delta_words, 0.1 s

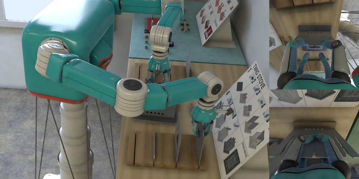R 285 920 1129, 0 100 1, -74 0 -68, 1, tips 0 -6 123, 7 0 123, 0 8 123, -8 0 123. L 136 849 1341, 3 100 4, -79 5 -61, 45, tips 0 29 123, 29 0 123, 0 -29 123, -29 0 123. Base. Camera 1021, 3 55 84, 100 -5 0

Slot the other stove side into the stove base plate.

R up 14 tipaway 0 close 1t500527479i466500467m500465467r536500466 L right 5 up 1 away 10 ccw 3 close 1t500500499i501500500m500500499r499500499 B500500500
